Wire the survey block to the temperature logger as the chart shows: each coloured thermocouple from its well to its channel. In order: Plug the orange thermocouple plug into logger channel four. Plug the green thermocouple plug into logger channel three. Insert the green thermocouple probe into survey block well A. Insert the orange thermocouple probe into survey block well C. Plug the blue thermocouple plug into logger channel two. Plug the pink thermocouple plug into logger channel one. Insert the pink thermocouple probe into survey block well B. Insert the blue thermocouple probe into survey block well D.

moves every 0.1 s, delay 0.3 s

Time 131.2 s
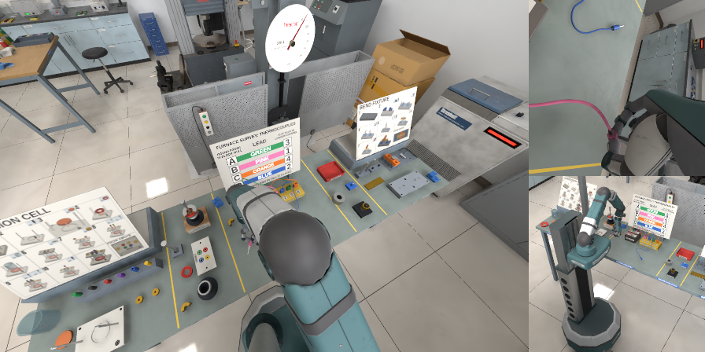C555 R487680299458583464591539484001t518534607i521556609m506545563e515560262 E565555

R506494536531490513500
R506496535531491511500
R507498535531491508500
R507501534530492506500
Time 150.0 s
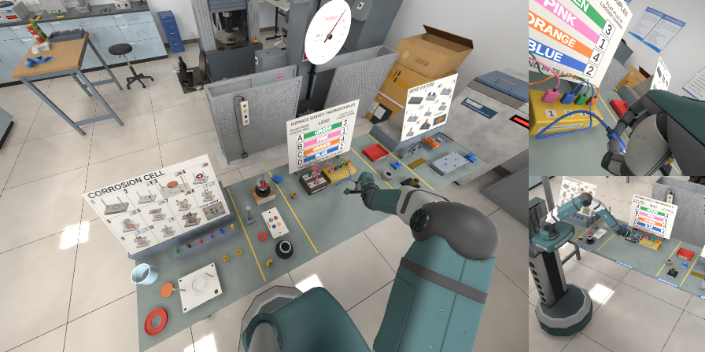C555 R611682366504591540553464577002t518534606i519556608m507545563e575574273 E565555

R469498512521508526500
R469499512521506527500
R470498512521505527500
R471500512519503526500
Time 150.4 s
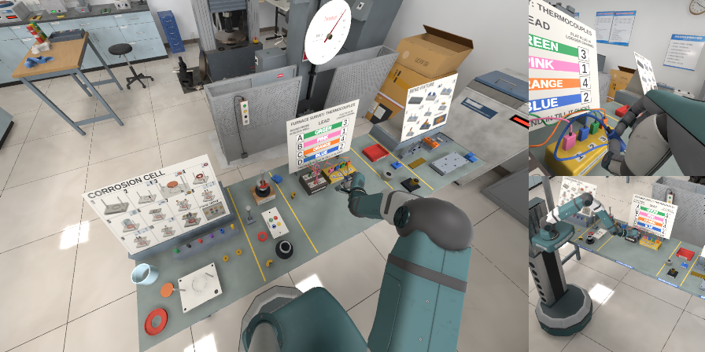C555 R597679372482571569577466555002t518534606i519556608m507545563e571579277 E565555

R474507513516501523500
R478515514513500519500
R486518512507499511500
R494517508t502509495i502491495
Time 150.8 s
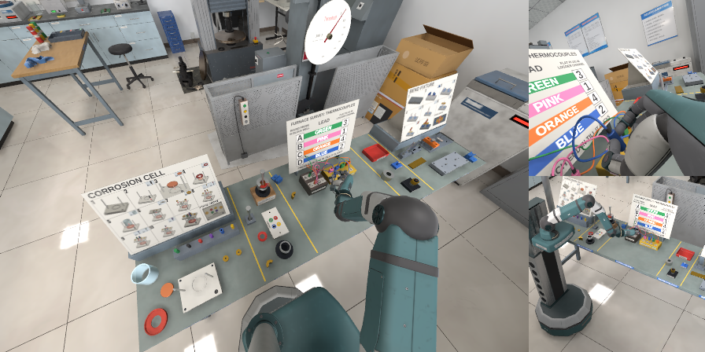C555 R584678378465537586589485542002t517534606i519556608m507545563e566588283 E565555

R498510503t501508496
Rt501505497i501495497m500500499
R500500500t500504498
hold
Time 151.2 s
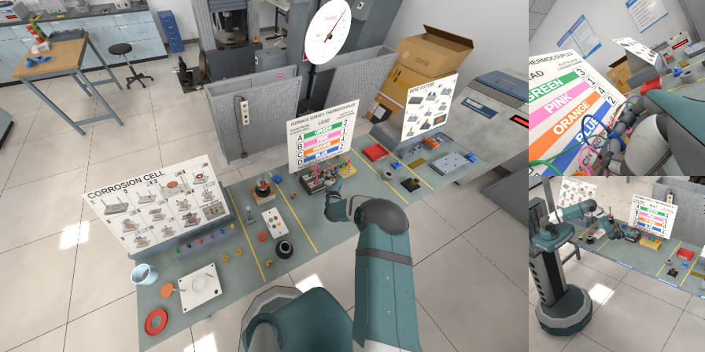C555 R578684383460525589590494542002t518534606i519556608m507545563e565597286 E565555

hold
hold
hold
hold
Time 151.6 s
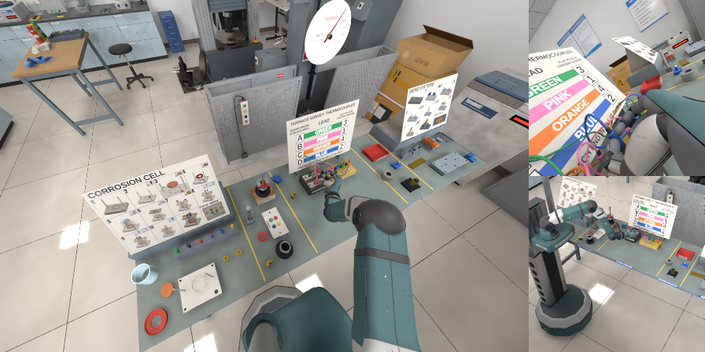C555 R578685383460525588590493542002t518534606i519556608m507545562e565598286 E565555

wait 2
R500501499502500502500
R500502499503501503500
R501504499502501503500
R501505499501500502500
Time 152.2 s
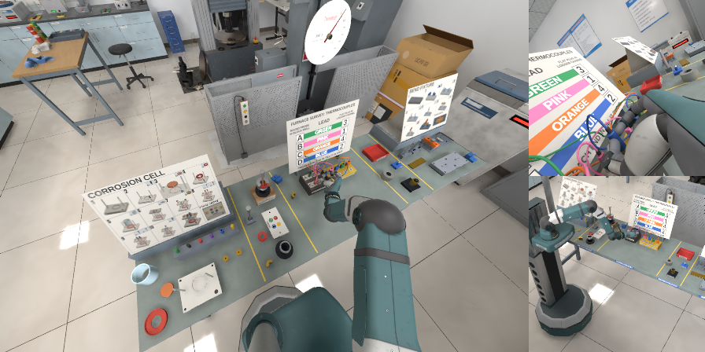C555 R578685383460524589590494542002t518534606i519556608m507545562e565598286 E565555

R500506499501500502500
R500506500
R500503500500500500500
hold
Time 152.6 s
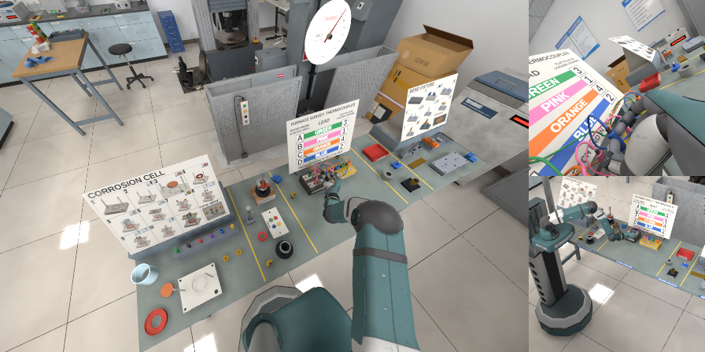C555 R578687382460520590591496541002t518534606i519557608m507545562e565601287 E565555

hold
R500505500t501507496i501493496m500500501
R500511500t501508496i501492496
R500512500t502508496
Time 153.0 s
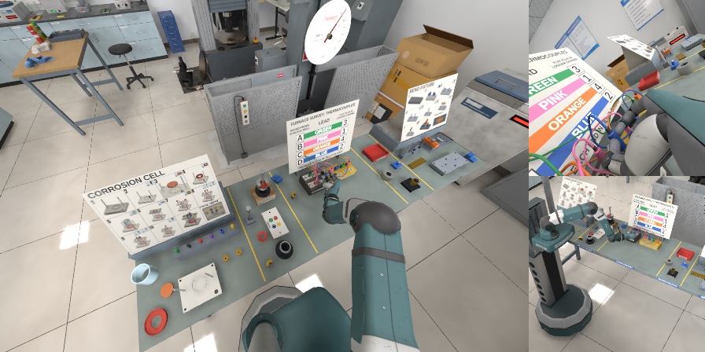C555 R578688382460520590591496541002t518534606i519557608m507545562e565602287 E565555

R500512499t501509495i502490495
R500512499t501511494i502489493
R500512499t501513493i503487492
R500513499t500515492i503485491
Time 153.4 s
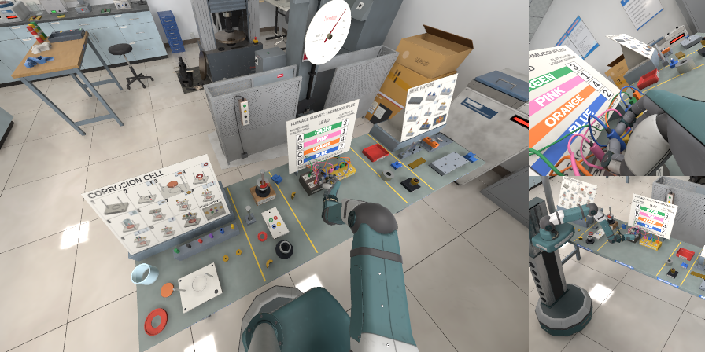C555 R578691383460520590591496541002t518534606i518556608m507545563e565606287 E565555

R500512499t501516491i504484489
R500509499t501519489i504481487
hold
hold
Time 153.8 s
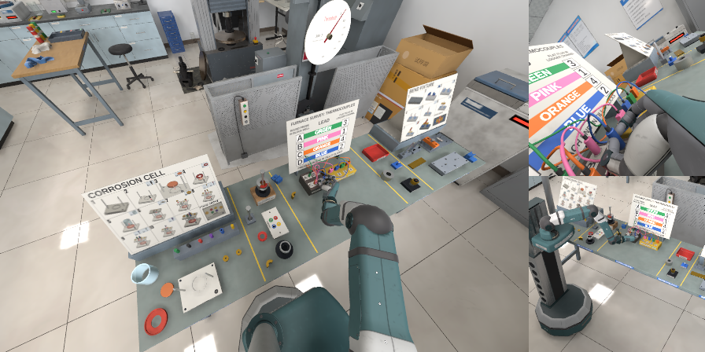C555 R578695383460519590591496541001t519534606i519556608m507545563e565609288 E565555

hold
R500503500
R500499500
R500498500
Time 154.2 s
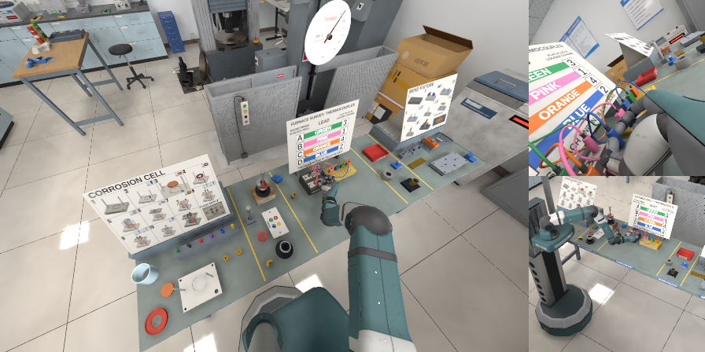C555 R578695383460519590591495541001t520535606i519556608m507545563e565609288 E565555

hold
Rt500515492i503484490m500500499
Rt500514493i503486491
hold
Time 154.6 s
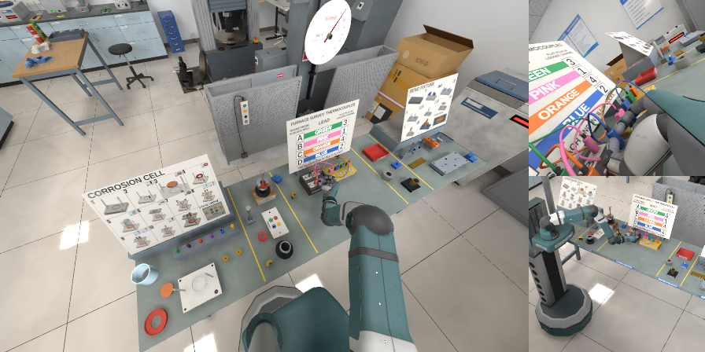C555 R578695383460520590591496541001t519535606i519556609m507545563e565608287 E565555

Rt500510495i502489494
R500499500t500509495i502490494
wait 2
Rt500505498i501495497
Rt500501500i500499500
Rt500498500i500502500
Rt500495501i499504500
Rt499491501i499511499m500499503
Rt499491501i499510499m500499506
Rt499497499i499505499m500500507
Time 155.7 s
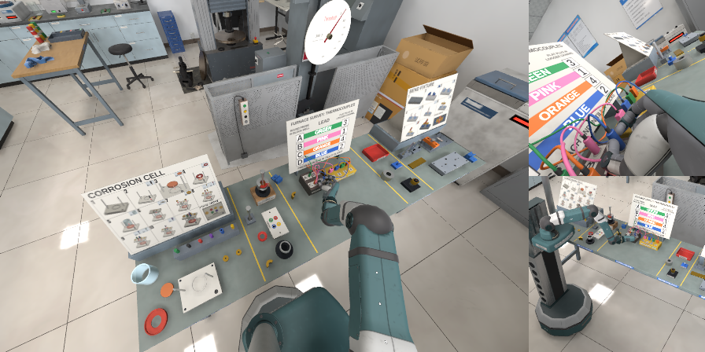C555 R578694383460520590591496541005t518532607i518559609m507545562e565608287 E565555

Rm500500506
Ri500499500m500500506
hold
hold
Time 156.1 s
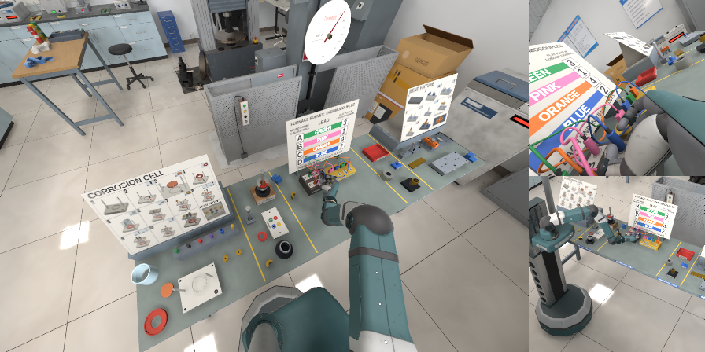C555 R578694383460520590591496541013t518527606i517567608m507544569e565608287 E565555

hold
R502499496t499497501m500500501
R505496489500501500500
R509492481500502500500
R511486477500503500500t501500500
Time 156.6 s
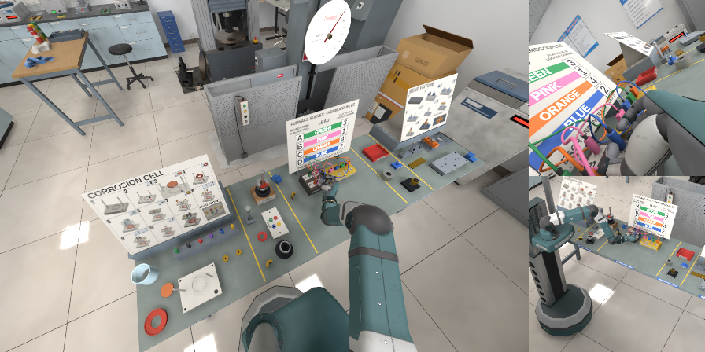C555 R578694383460520590591496541012t517528606i517567608m507544573e565607287 E565555

R512481475500503500500t501501500
R511475475501503500500t500502500
R510472476501503500500t500501500
R510472477500503500500
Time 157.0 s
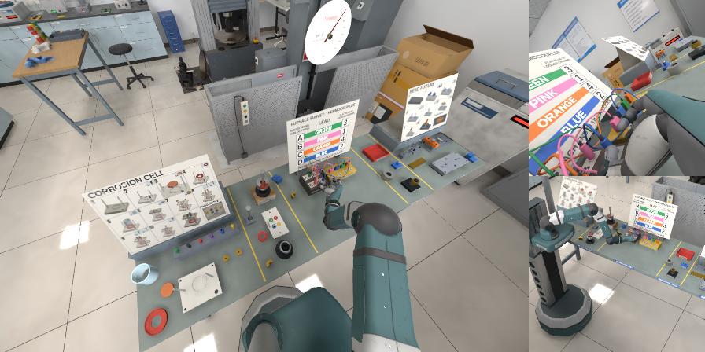C555 R582690374463520591592497538014t517526607i517567608m507544574e568599285 E565555

R508476481500502500500
R505482486500502500500
R503490491
hold
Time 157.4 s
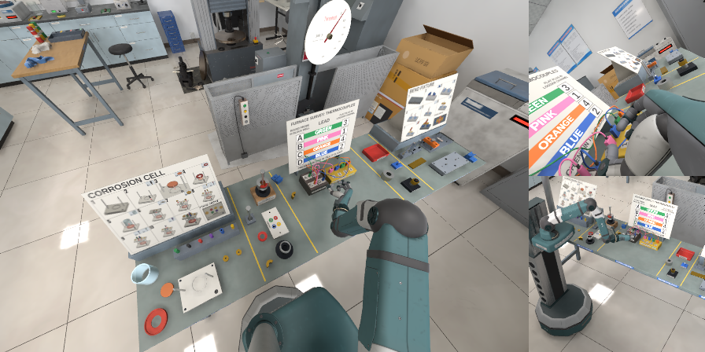C555 R587678364467520592594496534013t517527607i517567608m507544574e570586281 E565555

R500499500
hold
hold
R503496492500501500500t499489502i499512500
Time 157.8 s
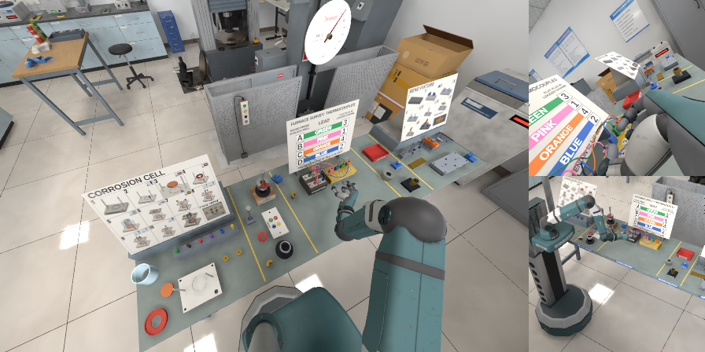C555 R588675361468520593594496533013t517527607i517567608m507544574e570583280 E565555

R507491485500502500500t498484510i498521514
R510485478500503500500t498477516i498530517
R512483473501504500500t499470513i500527511
R512483472501504500500t501478506
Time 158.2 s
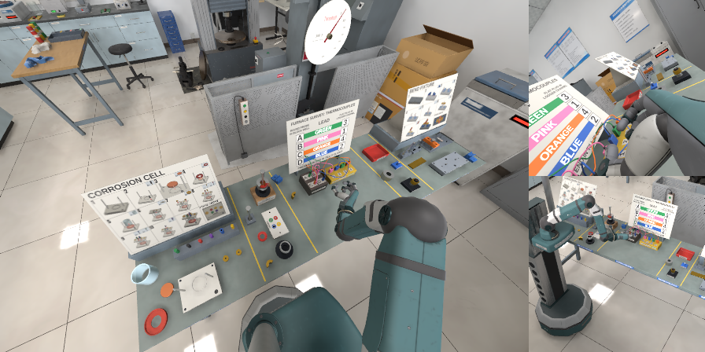C555 R589673359469520593595496532022t517522608i516573609m507544574e571581278 E565555

R511485475500504500500t500488500
R509488481500503500500t500496499i500501500
R506491487500502500500
R503495493
